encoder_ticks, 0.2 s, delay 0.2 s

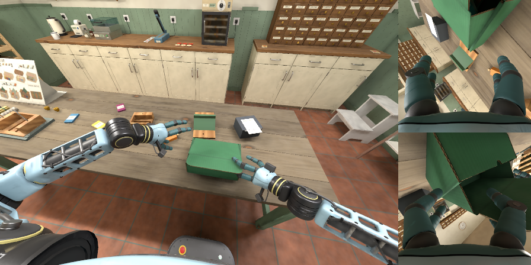R joints 9 73 -50 132 -19 -13 11, 430 -119 114, 68 65 -34, -49 75 46, 76, tips 19 -46 131, 19 46 131, -19 46 131, -19 -46 131. L joints 22 68 -31 132 59 -48 -4, 479 157 180, 59 -50 -63, -26 62 -74, 112, tips 19 66 132, 19 -66 131, -19 -66 131, -19 66 131. Torso joints 697. Base. Camera 130 12 597, 67 10 -73, 14 -99 0
2147,2878,1484,3551,1832,1900,2173,76,19,-46,131,19,46,131,-19,46,131,-19,-46,131,2299,2821,1692,3551,2721,1500,2003,112,19,66,132,19,-66,131,-19,-66,131,-19,66,131,697,0,0,2048

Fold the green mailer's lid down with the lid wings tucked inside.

2146,2879,1485,3550,1831,1901,2174,76,19,-46,131,19,46,131,-19,44,132,-19,-46,131,2544,2548,1637,3371,2806,1115,2358,112,19,66,131,19,-66,131,-19,-66,131,-19,66,131,697,0,0,2048
